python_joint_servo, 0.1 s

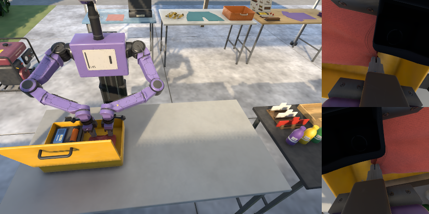R joints 67 35 88 101 -88 -87 6, 459 -78 47, 5 7 -100, 100 -2 5, 2. L joints 58 26 98 95 -91 -97 7, 463 29 48, 6 -8 -100, -100 2 -6, 2. Torso joints 819. Base. Camera 1203 246 999, -71 11 -70, 12 99 3
right.servo_j([1.162, 0.606, 1.531, 1.758, -1.535, -1.526, 0.098])
right.gripper.move(0.002)
left.servo_j([1.006, 0.448, 1.716, 1.658, -1.592, -1.694, 0.114])
left.gripper.move(0.002)
torso.move(0.819)
base.move(0.000, 0.000, 0.000)

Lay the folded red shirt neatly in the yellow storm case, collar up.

right.servo_j([1.173, 0.610, 1.532, 1.763, -1.497, -1.541, 0.098])
right.gripper.move(0.000)
left.servo_j([1.020, 0.445, 1.716, 1.657, -1.546, -1.717, 0.123])
left.gripper.move(0.000)
